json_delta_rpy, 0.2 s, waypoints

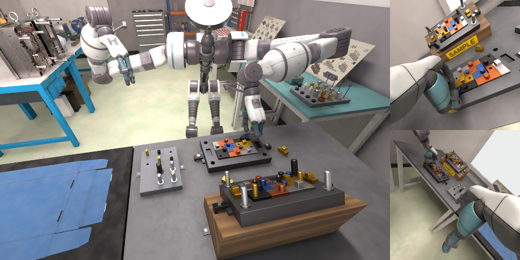R 480 -396 248, 1 0 -100, 83 56 1, 119, tips 21 -14 152, 30 130 154, 6 130 155. L 698 163 66, 3 0 -100, -96 -28 -3, 10, tips 24 -36 133, 26 -80 135, 8 -54 92. Base. Camera 1270 -65 573, -77 -1 -64, 0 100 -1

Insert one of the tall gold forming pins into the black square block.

{"right": {"position": {"x": 0.1, "y": -0.4, "z": 0.3}, "rotation": {"roll": -0.1, "pitch": 0.1, "yaw": -0.1}, "thumb": {"thumb_x": 0.0, "thumb_y": 0.1, "thumb_z": 0.0}, "index": {"index_x": 0.0, "index_y": -0.1, "index_z": 0.0}}, "left": {"position": {"x": -0.3, "y": -0.6, "z": 11.7}, "rotation": {"roll": -0.1, "pitch": 0.1, "yaw": 0.2}, "thumb": {"thumb_x": -0.9, "thumb_y": 0.8, "thumb_z": 0.1}, "index": {"index_x": 0.0, "index_y": 0.1, "index_z": -0.5}, "middle": {"middle_x": 0.2, "middle_y": 0.0, "middle_z": -0.9}}, "base": {"forward": 0.3, "left": 0.3, "turn_left": 0.0}}
